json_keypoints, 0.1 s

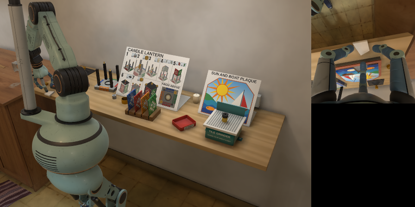R 257 479 53, 16 -1 -99, 71 70 11, 52, tips 0 -34 147, 30 17 147, -30 17 146. Base. Camera -868 -815 848, 78 38 -51, 43 -90 -2
{"arm": {"points": [238.8, 480.4, 171.8, 231.9, 454.1, 49.4, 283.0, 504.8, 57.0], "thumb": [0.0, -34.0, 146.8], "index": [29.8, 17.1, 146.5], "middle": [-29.6, 17.0, 146.2]}, "base": [0.0, 0.0, 0.000]}

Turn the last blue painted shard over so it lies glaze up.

{"arm": {"points": [224.0, 480.3, 169.8, 223.3, 459.7, 46.2, 283.1, 497.8, 60.7], "thumb": [0.0, -34.2, 146.8], "index": [29.6, 17.2, 147.0], "middle": [-29.7, 17.7, 146.0]}}
